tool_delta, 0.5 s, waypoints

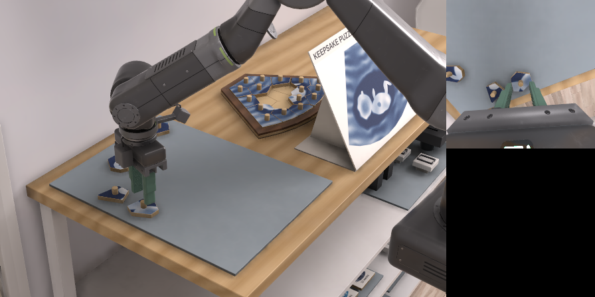R -145 824 1148, 1 100 0, 58 0 -82, 36. Base. Camera 874, 0 53 85, 100 -1 0

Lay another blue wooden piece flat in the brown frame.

R499500502500500500500 B500500500
